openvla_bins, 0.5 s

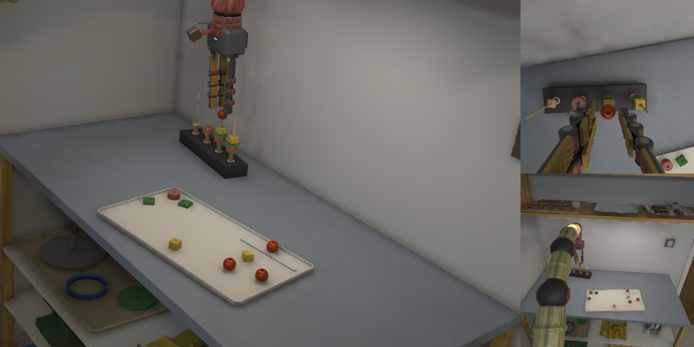R -85 -164 1707, -7 90 43, 52 40 -75, 33. Base. Camera 691, 12 -91 -40

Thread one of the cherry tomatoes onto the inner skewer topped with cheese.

128 126 127 126 127 130 18 128 128 128
